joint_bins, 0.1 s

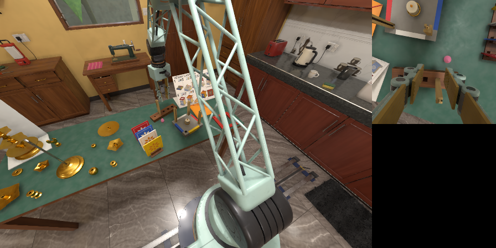R joints 0 39 97 0 45 -15, 831 1 1014, -1 0 -100, -27 96 0, 44. Torso joints 158. Camera 51 177 1585, 60 -28 -75, -42 -91 0

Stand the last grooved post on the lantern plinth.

125 133 118 128 133 128 64 128
